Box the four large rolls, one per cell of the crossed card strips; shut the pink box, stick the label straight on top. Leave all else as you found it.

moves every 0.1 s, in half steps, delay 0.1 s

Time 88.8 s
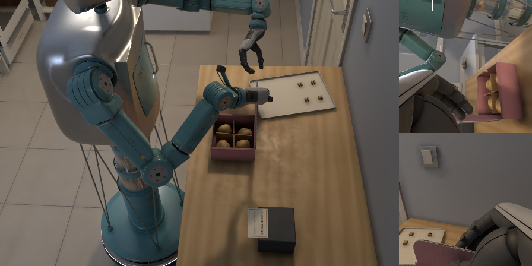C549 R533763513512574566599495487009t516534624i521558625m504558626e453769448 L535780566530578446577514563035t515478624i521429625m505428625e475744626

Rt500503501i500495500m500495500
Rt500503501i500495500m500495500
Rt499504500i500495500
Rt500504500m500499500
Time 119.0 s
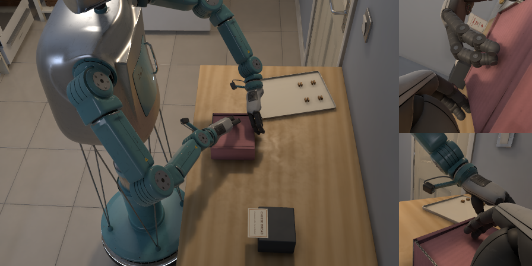C549 R502810521497579562590476536089t515495624i521599625m505601624e454754421 L538814523531587462517534593036t515479624i521428626m504428625e493733602

R496502501m497491502 L508496500
R493488501m497491502 L518490500
R493476501m498490501 L523486498
R494472500m499495500e518474490 L520486498
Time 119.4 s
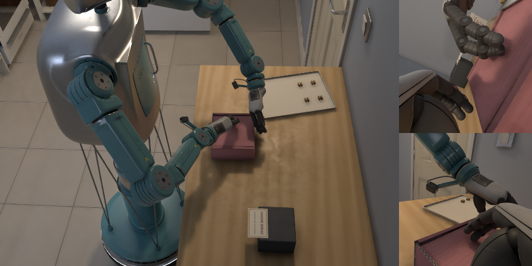C549 R501809522496579561590477536086t515495624i521599625m503595626e455753421 L540812523531587462517534593036t515479624i521428626m504428625e494732601

R496478501m501503499 L511490498
Rm502506499
R500498500
Rm501503500
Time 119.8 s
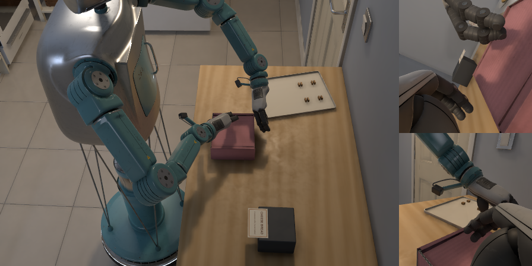C549 R501805522495579561591478536087t515495624i521599625m504596625e457749419 L542811523531587462517534593036t515479624i521428626m504428625e494731600

hold
R499498496499498499500t500504500i500496500m500496500 L500498503499498501500t500497500i500504500m500504500
R493488474498496491500t500510500i500490500m500490500 L499494514497494508500t500492500i500510500m500509500
R485478447497492484500t500513500i500488500m500488500 L497488527496490517500t500489501i500513500m500512500
R478470421493490477500t500512500i500488500m500488500 L496480538494486524500t500489501i500509500m500511500
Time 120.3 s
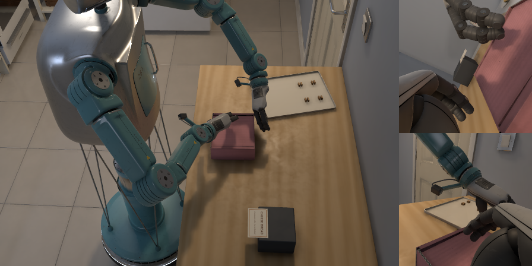C549 R500804519496580560590476538080t515499624i521594625m504594625e456748417 L542810524530588462514536592030t515476624i521432626m504432626e494731601

R474466405492488473500t500512500i500488500m500488500 L495476545493482528500t500491500i500506500m500506500
R478470397492486470500t500512500i500488500m500488500 L493478549491480529500m500503500
R485478396493486468500t500511500i500488500m500488500 L490480546490480531500t500496498i500504499m500502499
R492488398493488468500t500509500i500488500m500489500 L489484542491480529500t500499500i500501500m500501500
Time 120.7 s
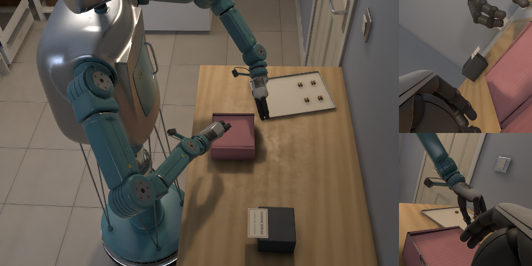C549 R496797500507583556580462546049t515514624i521579625m504579625e442740403 L541806533518590460496541591008t515465625i521442626m504442626e493726609

R497496398493490471500t500509500i500495500m500495500 L489486536491482529500
R502502397493492471500t500502500i500496500m500496500 L488490535491482529500i500499500
R505506394493492468500t500503500 L487490536491482529500
R508508389494492466500t500504499i500496499m500498499 L484492536491480529500
